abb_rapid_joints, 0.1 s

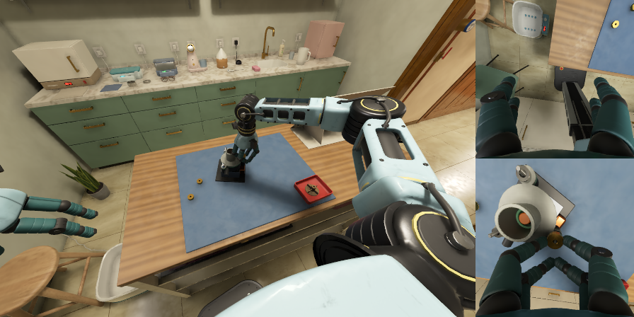R joints 95 55 -103 95 -88 81 -55, 503 -278 115, 0 0 -100, 8 -100 0, 18, tips 17 -16 130, 19 18 131, -19 6 127, -19 -6 127. L joints 130 63 -104 126 -62 97 -27, 352 213 296, 0 0 -100, 0 -100 0, 112, tips 19 66 131, 19 -66 131, -19 -66 131, -19 66 131. Torso joints 744. Base. Head -28 47. Camera 124 -38 585, 60 -33 -73, -47 -88 0
T_ROB_R: MoveAbsJ [95.4,55.2,-103.3,94.9,-87.8,80.9,-55.4], vmax, fine, tool0;
T_ROB_R: g_MoveTo 18.3;
T_ROB_R: Set_thumb [17.3,-16.3,130.5];
T_ROB_R: Set_index [18.6,18.2,131.0];
T_ROB_R: Set_middle [-18.6,5.6,127.2];
T_ROB_R: Set_ring [-18.6,-6.3,127.0];
T_ROB_L: MoveAbsJ [130.4,62.8,-104.1,125.8,-62.5,97.4,-27.5], vmax, fine, tool0;
T_ROB_L: g_MoveTo 111.7;
T_ROB_L: Set_thumb [18.6,66.1,131.0];
T_ROB_L: Set_index [18.6,-66.1,131.1];
T_ROB_L: Set_middle [-18.6,-66.1,131.1];
T_ROB_L: Set_ring [-18.6,66.1,131.0];
Set_torso [744.4];
Set_base [0.0,0.0,0.0];
Set_head [-28.3,46.5];

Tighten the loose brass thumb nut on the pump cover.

T_ROB_R: MoveAbsJ [95.3,55.2,-103.3,94.8,-87.8,80.9,-55.5], vmax, fine, tool0;
T_ROB_R: g_MoveTo 19.9;
T_ROB_R: Set_thumb [17.3,-18.3,130.5];
T_ROB_R: Set_index [18.6,20.2,131.0];
T_ROB_R: Set_middle [-18.6,7.6,127.2];
T_ROB_R: Set_ring [-18.6,-8.3,127.0];
Set_base [0.0,-0.1,0.0];
Set_head [-28.2,46.5];
